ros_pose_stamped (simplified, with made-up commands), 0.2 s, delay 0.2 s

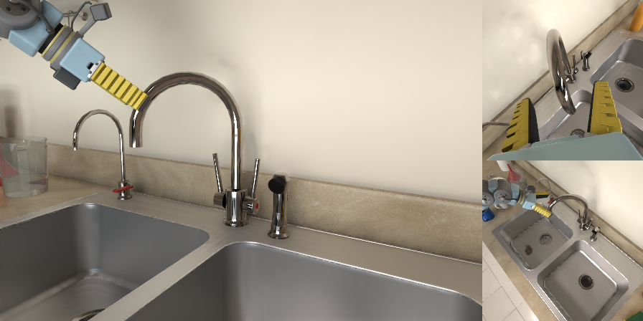R 687 -53 448, 68 -41 -60, -55 -83 -5, 92. Camera 218 -516 475, 86 46 -20, 48 -88 2
pose: {position: {x: 0.6873, y: -0.0531, z: 0.4480}, orientation: {x: 0.854, y: -0.269, z: 0.433, w: 0.105}}
gripper: {position: 0.0919}

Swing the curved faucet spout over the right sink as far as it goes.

pose: {position: {x: 0.7062, y: -0.0659, z: 0.4417}, orientation: {x: 0.854, y: -0.274, z: 0.430, w: 0.098}}
gripper: {position: 0.0362}
